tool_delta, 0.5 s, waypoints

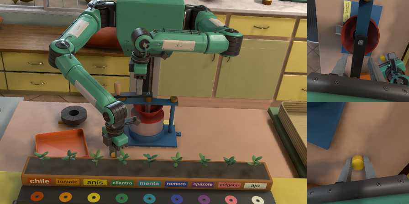R -88 997 1090, 0 100 0, 63 0 -78, 28. L -5 776 1254, 0 100 1, -1 1 -100, 50. Base. Camera 1791, 4 56 83, 100 -6 0

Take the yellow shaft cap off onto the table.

R500500501500500500522 L500500514500505497500 B500500500
